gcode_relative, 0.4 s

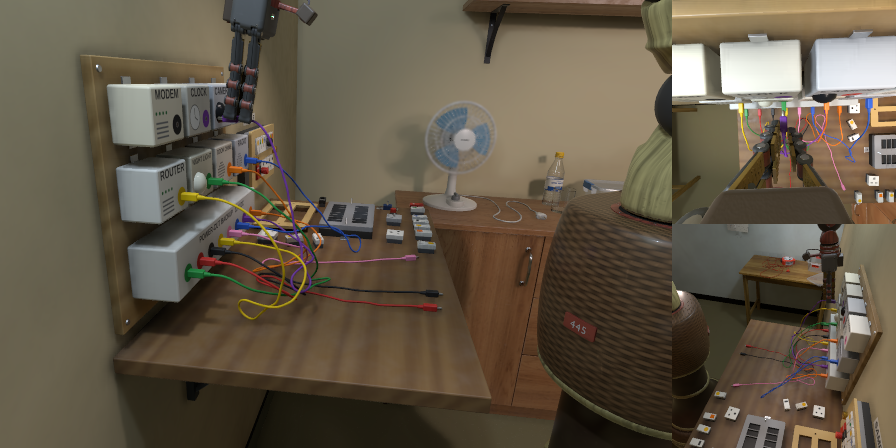R 710 -316 351, 16 -9 -98, -47 -88 0, 11. Base. Camera 859 451 405, -38 -87 -31, -92 38 4

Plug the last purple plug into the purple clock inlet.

G91 G1 X6.1 Y-3.1 Z-0.3 A0.0 B0.0 C0.0 S0.0
